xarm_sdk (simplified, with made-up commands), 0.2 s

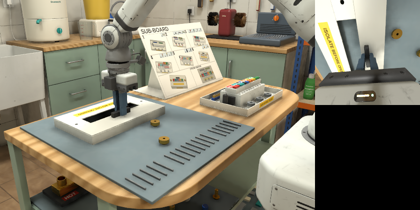R 636 104 51, 0 0 -100, -100 1 0, 12. Base. Camera -10 674 373, 62 -71 -34, -76 -65 -1
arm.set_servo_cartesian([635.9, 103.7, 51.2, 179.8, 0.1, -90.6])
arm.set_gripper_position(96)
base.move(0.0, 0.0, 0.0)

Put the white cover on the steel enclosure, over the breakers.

arm.set_servo_cartesian([635.2, 104.1, 54.9, 179.8, 0.1, -90.6])
arm.set_gripper_position(0)
